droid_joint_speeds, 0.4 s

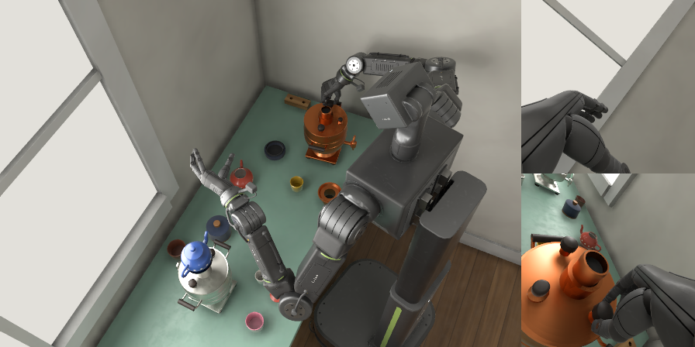R joints 35 59 -50 82 96 -48 -51, 517 -327 234, 1 2 -100, 62 79 2, 12, tips 12 21 105, 13 55 105, 5 37 59, -8 33 53, -18 33 48. L joints 0 29 28 144 46 -46 81, 453 277 639, 68 -73 2, -70 -65 -30, 81, tips 13 10 103, 18 -89 104, 3 -90 105, -11 -90 102, -24 -88 86. Torso joints 922. Base. Camera -231 704 1748, 41 -35 -84, -74 -66 -9

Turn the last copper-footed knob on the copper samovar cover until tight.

[0.00, 0.00, 0.00, 0.00, 0.00, 0.00, 0.00, 0.77, -0.020, -0.009, 0.001, 0.019, 0.010, 0.000, 0.000, 0.000, 0.000, 0.000, 0.000, 0.000, 0.000, 0.000, 0.000, 0.00, 0.00, 0.00, 0.00, 0.00, 0.00, 0.00, 0.00, 0.000, 0.000, 0.000, 0.000, 0.000, 0.000, 0.000, 0.000, 0.000, 0.000, 0.000, 0.000, 0.000, 0.000, 0.000, 0.000, 0.000, 0.000, 0.000]
